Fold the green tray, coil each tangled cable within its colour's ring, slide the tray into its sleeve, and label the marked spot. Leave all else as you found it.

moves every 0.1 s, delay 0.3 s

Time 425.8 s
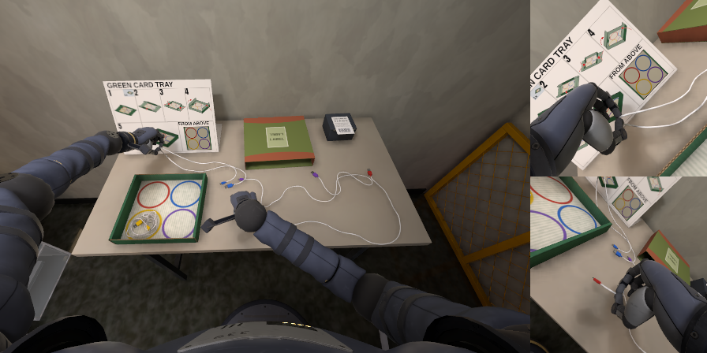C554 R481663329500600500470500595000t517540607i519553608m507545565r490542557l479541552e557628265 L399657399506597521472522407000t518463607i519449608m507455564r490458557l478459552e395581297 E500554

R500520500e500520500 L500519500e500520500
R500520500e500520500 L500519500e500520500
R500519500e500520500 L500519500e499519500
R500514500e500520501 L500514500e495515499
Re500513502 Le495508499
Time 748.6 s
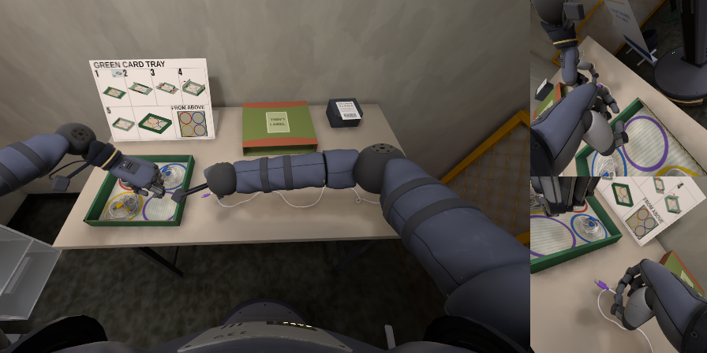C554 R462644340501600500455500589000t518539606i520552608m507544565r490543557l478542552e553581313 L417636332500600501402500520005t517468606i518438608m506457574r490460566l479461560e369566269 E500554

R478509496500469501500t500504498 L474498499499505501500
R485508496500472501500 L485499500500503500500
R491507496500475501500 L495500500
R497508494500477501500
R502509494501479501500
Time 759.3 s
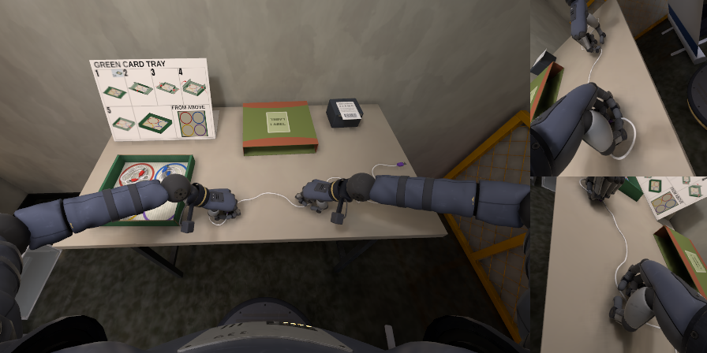C554 R538665337499600500416499554003t518534606i518561608m506543574r490540566l479539559e617576287 L470665328500600500404500473000t518464606i520451607m507456565r490458557l479459552e386589282 E500554

Ri500497500 L503499505500470500500
L503500505500467500500
L502500505500463500500
L502500504501457500500
L501499504501451501500e533537485
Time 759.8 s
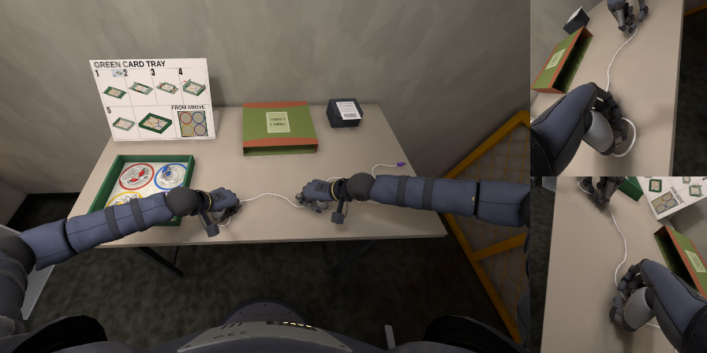C554 R538665337499600500416499554003t518534606i518560608m506543574r490540566l479539559e617576287 L472664330500600500429500430000t518464606i520451607m507456565r490458557l479459552e387596275 E500554

L500500503500446501500e543537490
L500501503500445500500
Ri500499500 L500502501500450501500
L500502500500459501500
L500501499500477501500
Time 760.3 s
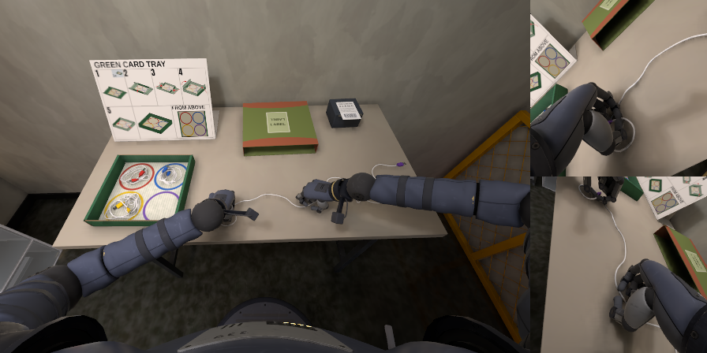C554 R538665337499600500416499554002t518534606i518559608m506543574r490540566l479539559e617576287 L472664332501600500506500400000t518464606i520451607m507456565r490458557l479459552e401614267 E500554

L500501499500492501500t500495498
Ri500500501
hold
hold
hold
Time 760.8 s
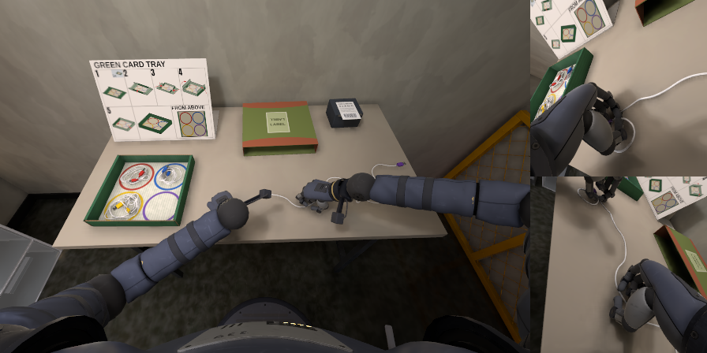C554 R538665337499600500416499554002t518534606i518559608m506543574r490540566l479539559e616576287 L472665332500600501552501415000t518464606i520451607m507456565r490458557l479459552e418624264 E500554

L501500501
hold
Ri499501501 L501500500
hold
hold
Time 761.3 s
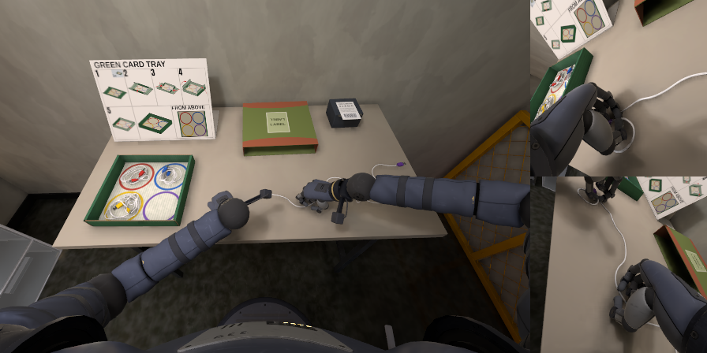C554 R538665337499600500416499554002t518534606i518559608m506543574r490540566l479539559e616576287 L472665332500600501552501415000t518464606i520451607m507456565r490458557l479459552e418624265 E500554

hold
hold
hold
hold
hold
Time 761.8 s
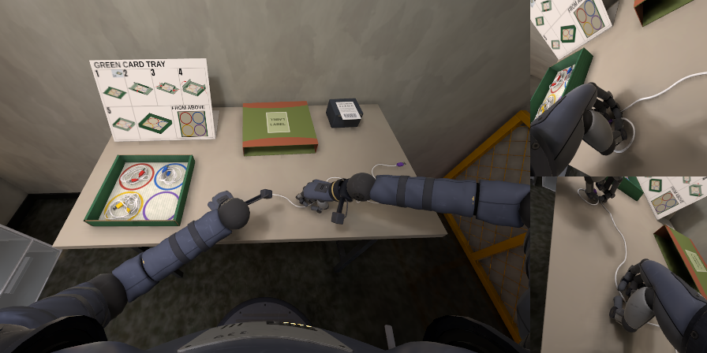C554 R538665337499600500416499554002t518534606i518560608m506543574r490540566l479539559e616576287 L472665332500600501552501415000t518464606i520451607m507456565r490458557l479459552e418624265 E500554

Lt500497499i499501499m500500502r500500502l500500501
Lt500500499i499494500m500500506r500503503
Ri499501501 Lt500502500i498490501m500502508r500501505l500501504
Li499490501m500502505r500501504
Lm500501503
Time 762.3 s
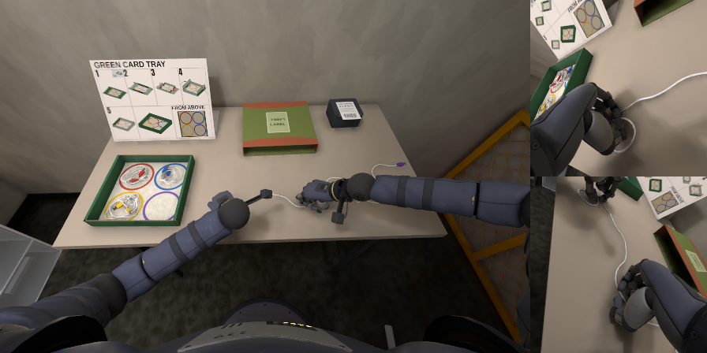C554 R538665337499600500416499554002t518534606i518560608m506543574r490540566l479539559e616576287 L472665332500600501552500415000t517464606i519449607m507456567r490459559l478459553e418624265 E500554

Li500498500m500499502r500500502l500500502
Lr500500502
Lr500500502l500500502
Lr500500502
hold
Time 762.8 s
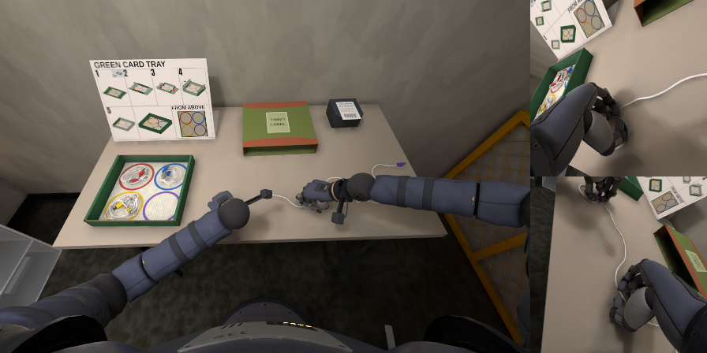C554 R538665337499600500416499554002t518534606i518560608m506543574r490540566l479539559e616576287 L472665332500600501552501415002t517466606i518440608m507457573r490460564l478460557e418624265 E500554

Ri499502502 Ll501500501
hold
Ll501501501
L500497500500501500500
L500493500500502500500e496497505
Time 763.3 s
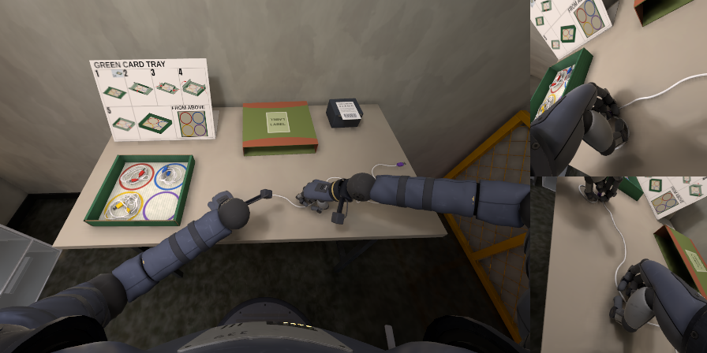C554 R538665337499600500416499554002t518534606i518560608m506543574r490540566l479539559e616576287 L472665332500600501552501415002t517466606i518440608m507456574r490460566l479460559e418624265 E500554

L500490501500502500500
L500490501500502500500
L500494500
L500498500499501500500
L500500500
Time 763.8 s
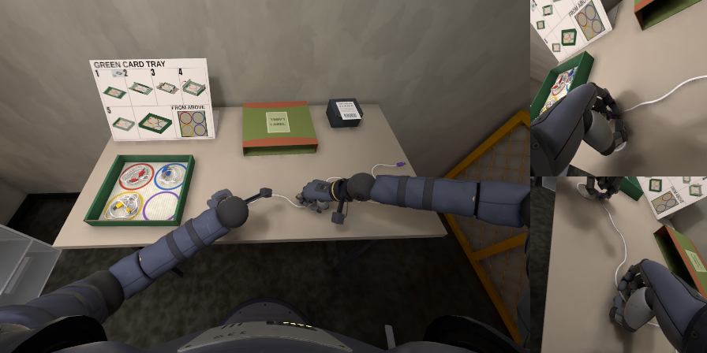C554 R538665337499600500416499554002t518534606i518560608m506543574r490540566l479539559e617576287 L472662332500600501550501413002t517466606i518440608m507456574r490460566l479461560e417623266 E500554

hold
hold
hold
L501497498500516500500t500505500i499496500
L502495496500533500500t499513501i498488499
